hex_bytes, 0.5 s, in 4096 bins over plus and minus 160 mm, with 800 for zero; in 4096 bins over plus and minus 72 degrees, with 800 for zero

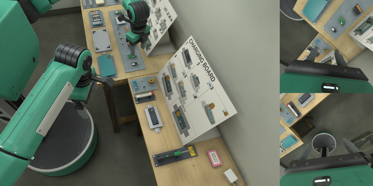R -164 579 343, 0 100 0, -13 0 -99, 110. L 1 676 689, -1 100 0, 69 0 73, 59. Base. Camera 876, 1 84 54, 100 -2 0

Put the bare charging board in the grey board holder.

7FE8048008008008000005E954ED3B801809B1AB34800800800
